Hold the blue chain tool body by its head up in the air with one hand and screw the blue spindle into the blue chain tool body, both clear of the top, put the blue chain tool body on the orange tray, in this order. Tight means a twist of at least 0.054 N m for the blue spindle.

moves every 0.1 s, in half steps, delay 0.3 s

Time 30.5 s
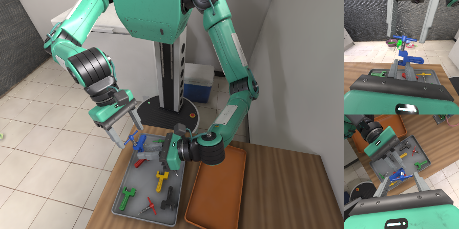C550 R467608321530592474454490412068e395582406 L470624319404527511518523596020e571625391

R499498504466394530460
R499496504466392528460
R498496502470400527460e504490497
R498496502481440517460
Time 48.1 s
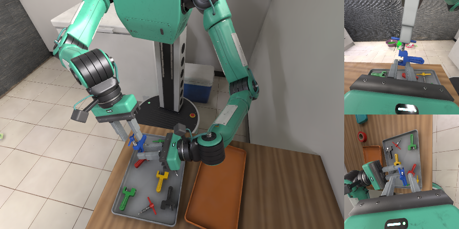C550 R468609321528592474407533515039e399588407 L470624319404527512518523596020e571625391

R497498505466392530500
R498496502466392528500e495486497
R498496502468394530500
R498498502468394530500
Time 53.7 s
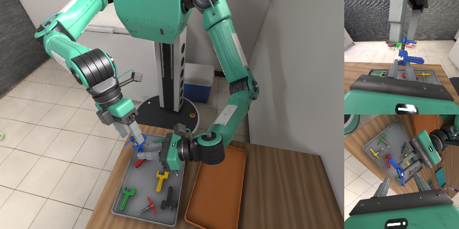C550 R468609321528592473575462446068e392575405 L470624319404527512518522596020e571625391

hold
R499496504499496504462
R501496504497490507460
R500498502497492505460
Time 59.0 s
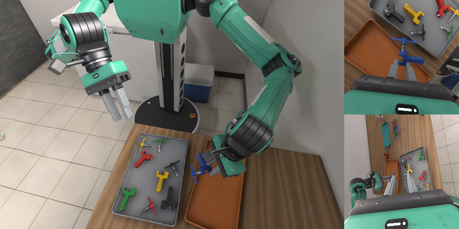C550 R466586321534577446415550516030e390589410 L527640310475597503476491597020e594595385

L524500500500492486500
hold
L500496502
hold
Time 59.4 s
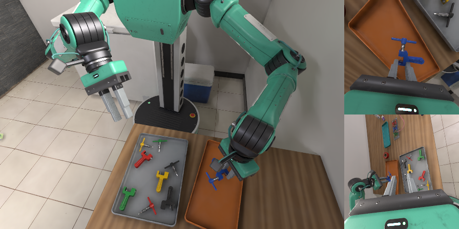C550 R466586321534577446415550516030e390589410 L539641308496600501463498593020e595592385

hold
hold
hold
L497498505
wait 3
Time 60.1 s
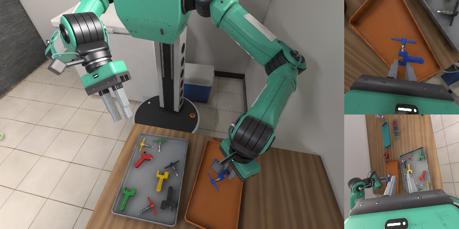C550 R466586321534577446415550516030e390589410 L540642308498600501462498592020e595592385

L500510502500500498500
L500522502499502496500
L498528502501502496500
L499530504501500496500
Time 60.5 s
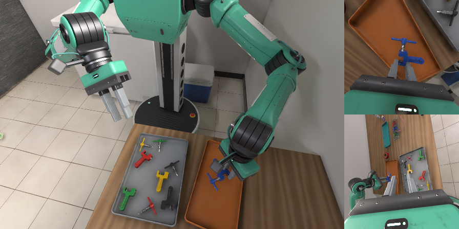C550 R466586321534577446415550516030e390589410 L540642308498600501462499592020e595592385

L501524504499500496500
R499496504 L500514502
L498508502
L498508502
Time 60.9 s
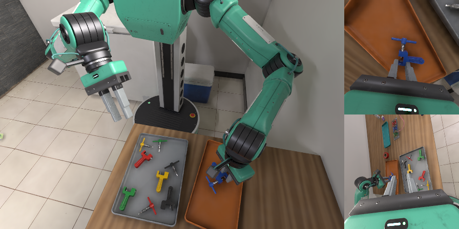C550 R466586321534577446415550516030e390589410 L540649309501600501462499593020e594594384

hold
hold
hold
L501496504
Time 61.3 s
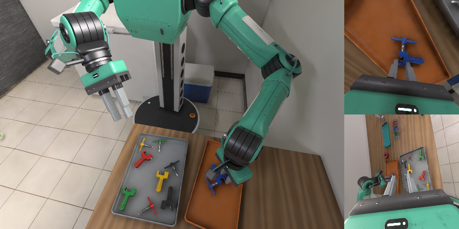C550 R466586321534577446415550516030e390589410 L540652308502600501462500593020e593595384

L501498504500500500514
hold
L498496502
hold
L498494502
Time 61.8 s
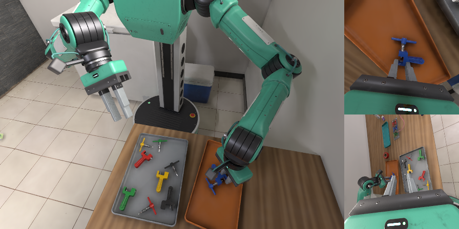C550 R466586321534577446415550516030e390589410 L540652309502600501463500593031e593595385

L498480502
L498464502
L498448502
L498436502
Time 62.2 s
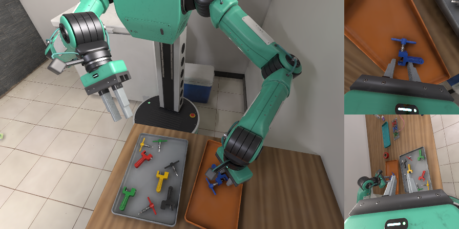C550 R466586321534577446415550516030e390589410 L540652309502600501463499593034e593595384

L498424502
L498420502
L498434502
L498456502
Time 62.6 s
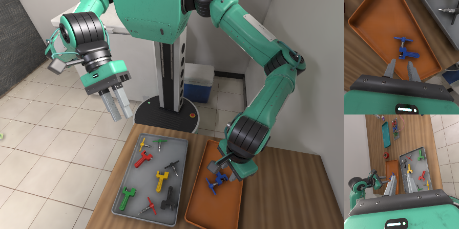C550 R466586321534577446415550516030e390589410 L540640308502600501463500593034e594592384

L498478502
hold
hold
hold
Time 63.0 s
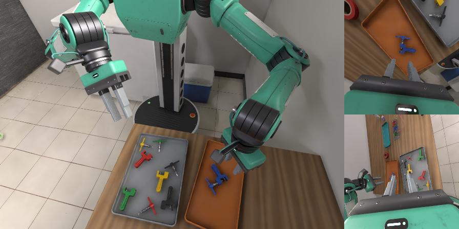C550 R466586321534577446415550516030e390589410 L540627308502600501463500593034e594588382

hold
hold
hold
hold
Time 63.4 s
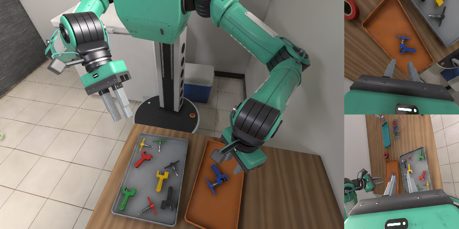C550 R466586321534577446415550516030e390589410 L540627308502600501463500593034e594587382

hold
hold
hold
hold
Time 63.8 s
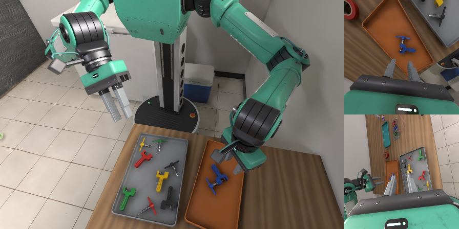C550 R466586321534577446415550516030e390589410 L540627308502600501463500593034e594587382

done
